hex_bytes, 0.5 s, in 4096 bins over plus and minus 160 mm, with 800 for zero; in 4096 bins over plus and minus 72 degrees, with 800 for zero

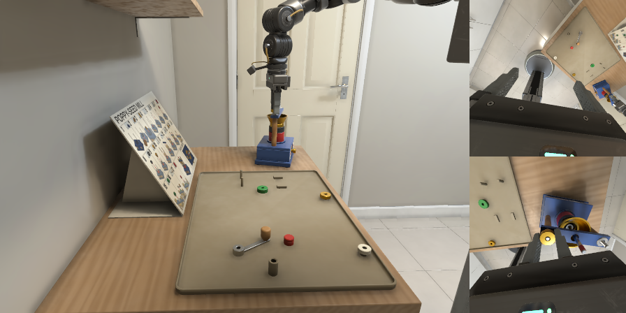R 140 209 1069, 0 100 0, -12 0 99, 27. L 240 -157 423, 0 100 0, -51 0 86, 110. Base. Camera 1275, 0 34 94, 100 1 0

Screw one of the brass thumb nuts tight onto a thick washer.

802802804801802E5DD78800800800800800800000800800800
